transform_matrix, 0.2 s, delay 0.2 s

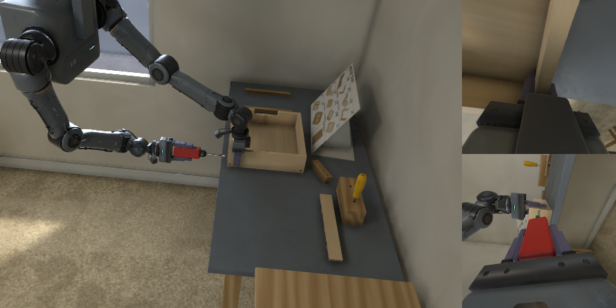R 459 97 47, 98 19 1, 6 -30 -95, 46. L 652 131 33, 0 0 -100, 20 -98 0, 19. Base. Camera 901 -1323 1192, -15 78 -61, 97 25 8
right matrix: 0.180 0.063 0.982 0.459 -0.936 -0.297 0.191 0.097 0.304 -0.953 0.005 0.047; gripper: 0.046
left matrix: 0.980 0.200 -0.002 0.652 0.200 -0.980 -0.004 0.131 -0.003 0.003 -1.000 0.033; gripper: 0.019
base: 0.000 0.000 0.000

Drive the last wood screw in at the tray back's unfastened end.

right matrix: 0.181 0.054 0.982 0.476 -0.940 -0.284 0.189 0.099 0.289 -0.957 0.000 0.050; gripper: 0.036
left matrix: 0.980 0.200 -0.005 0.647 0.200 -0.980 -0.002 0.129 -0.006 0.001 -1.000 0.032; gripper: 0.000
